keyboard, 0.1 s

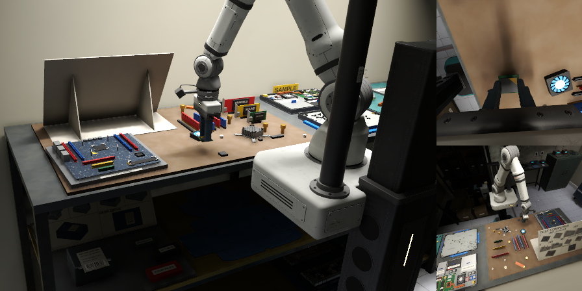R -10 515 1288, 0 100 0, -40 0 92, 29. Base. Camera 1430, 2 39 92, 100 -6 0

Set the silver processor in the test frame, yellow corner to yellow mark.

> a26 r2 s6 q8 x5
